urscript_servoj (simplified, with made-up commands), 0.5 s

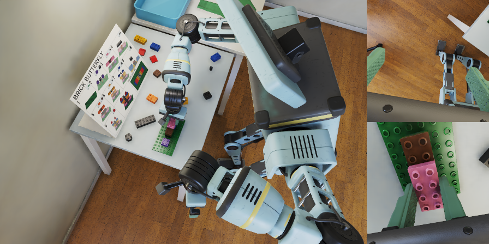R joints 99 24 -98 103 -108 80 13, 429 -64 796, 0 0 -100, 94 -35 0, 30. L joints 15 127 28 111 130 -90 34, 386 355 1176, 0 0 -100, 0 -100 0, 110. Torso joints 427. Base. Camera 458 553 2023, -6 -45 -89, -100 2 5
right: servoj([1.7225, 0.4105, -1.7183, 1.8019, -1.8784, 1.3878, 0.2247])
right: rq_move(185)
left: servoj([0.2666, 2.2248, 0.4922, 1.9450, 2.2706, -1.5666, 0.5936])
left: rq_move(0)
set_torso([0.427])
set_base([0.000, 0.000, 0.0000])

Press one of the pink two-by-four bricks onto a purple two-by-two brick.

right: servoj([1.6974, 0.4065, -1.7323, 1.7810, -1.9039, 1.3648, 0.2172])
right: rq_move(215)
left: servoj([0.2640, 2.2265, 0.4929, 1.9428, 2.2709, -1.5659, 0.5926])
